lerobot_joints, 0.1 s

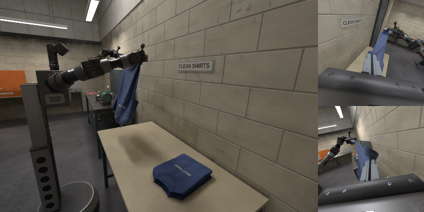R joints 117 56 -104 68 4 59 -69, 659 -329 806, 34 94 0, 94 -34 0, 3. L joints 119 36 -82 69 -41 40 -86, 660 126 844, 32 -91 -26, -94 -33 0, 3. Torso joints 938. Base. Camera 203 -1465 722, 48 85 -24, 87 -49 2
{"right_j1.pos": 117.0, "right_j2.pos": 55.7, "right_j3.pos": -103.9, "right_j4.pos": 67.9, "right_j5.pos": 4.4, "right_j6.pos": 59.5, "right_j7.pos": -69.3, "right_grip.pos": 3, "left_j1.pos": 118.9, "left_j2.pos": 35.5, "left_j3.pos": -81.7, "left_j4.pos": 69.1, "left_j5.pos": -40.9, "left_j6.pos": 40.5, "left_j7.pos": -85.5, "left_grip.pos": 3, "t1.pos": 938.3, "forward.pos": 0.0, "left.pos": 0.0, "turn_left.pos": 0.0}

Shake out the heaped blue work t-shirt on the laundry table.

{"right_j1.pos": 117.5, "right_j2.pos": 58.9, "right_j3.pos": -104.9, "right_j4.pos": 73.7, "right_j5.pos": 4.5, "right_j6.pos": 56.2, "right_j7.pos": -70.3, "right_grip.pos": 0, "left_j1.pos": 116.3, "left_j2.pos": 38.3, "left_j3.pos": -77.6, "left_j4.pos": 75.6, "left_j5.pos": -42.3, "left_j6.pos": 36.0, "left_j7.pos": -84.8, "left_grip.pos": 5, "t1.pos": 937.4, "forward.pos": -0.1, "left.pos": 0.0, "turn_left.pos": 0.0}
